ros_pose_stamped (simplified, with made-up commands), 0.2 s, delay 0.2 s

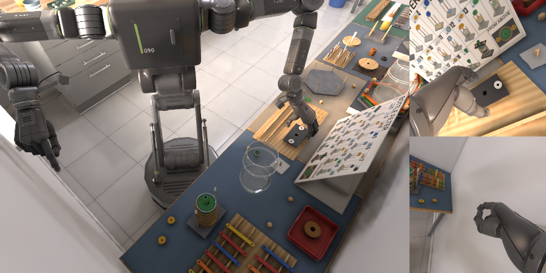R 437 -302 313, 17 4 -98, 96 21 18, 0, tips 32 78 95, 29 110 122, 6 40 64, -10 37 59, -22 37 54. L 228 542 47, 0 -1 -100, -71 -70 0, 83, tips 15 2 124, 21 -96 125, 4 -96 125, -13 -96 122, -27 -95 107. Base. Camera 865 92 893, -61 4 -79, 9 100 -2
right_pose: {position: {x: 0.4368, y: -0.3018, z: 0.3128}, orientation: {x: 0.625, y: 0.776, z: 0.069, w: 0.055}}
right_gripper: {position: 0.0000}
right_thumb: {thumb_x: 0.0325, thumb_y: 0.0781, thumb_z: 0.0946}
right_index: {index_x: 0.0286, index_y: 0.1099, index_z: 0.1215}
right_middle: {middle_x: 0.0055, middle_y: 0.0401, middle_z: 0.0642}
right_ring: {ring_x: -0.0100, ring_y: 0.0375, ring_z: 0.0590}
right_little: {little_x: -0.0221, little_y: 0.0374, little_z: 0.0544}
left_pose: {position: {x: 0.2279, y: 0.5420, z: 0.0466}, orientation: {x: 0.923, y: -0.384, z: 0.002, w: 0.003}}
left_gripper: {position: 0.0829}
left_thumb: {thumb_x: 0.0146, thumb_y: 0.0023, thumb_z: 0.1244}
left_index: {index_x: 0.0213, index_y: -0.0956, index_z: 0.1253}
left_middle: {middle_x: 0.0040, middle_y: -0.0957, middle_z: 0.1251}
left_ring: {ring_x: -0.0125, ring_y: -0.0961, ring_z: 0.1220}
left_little: {little_x: -0.0271, little_y: -0.0946, little_z: 0.1071}
base: {forward: 0.0000, left: 0.0000, turn_left: 0.000}

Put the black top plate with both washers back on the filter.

right_pose: {position: {x: 0.4366, y: -0.3016, z: 0.3130}, orientation: {x: 0.625, y: 0.776, z: 0.069, w: 0.055}}
right_thumb: {thumb_x: 0.0324, thumb_y: 0.0783, thumb_z: 0.0944}
right_index: {index_x: 0.0286, index_y: 0.1100, index_z: 0.1214}
right_middle: {middle_x: 0.0055, middle_y: 0.0399, middle_z: 0.0650}
right_ring: {ring_x: -0.0100, ring_y: 0.0377, ring_z: 0.0591}
right_little: {little_x: -0.0217, little_y: 0.0375, little_z: 0.0552}
left_pose: {position: {x: 0.2303, y: 0.5420, z: 0.0253}, orientation: {x: 0.923, y: -0.384, z: 0.002, w: 0.003}}
left_thumb: {thumb_x: 0.0147, thumb_y: 0.0022, thumb_z: 0.1244}
left_index: {index_x: 0.0213, index_y: -0.0958, index_z: 0.1252}
left_middle: {middle_x: 0.0040, middle_y: -0.0958, middle_z: 0.1251}
left_ring: {ring_x: -0.0125, ring_y: -0.0962, ring_z: 0.1220}
left_little: {little_x: -0.0278, little_y: -0.0973, little_z: 0.1057}
base: {forward: -0.0001, left: 0.0000, turn_left: 0.000}
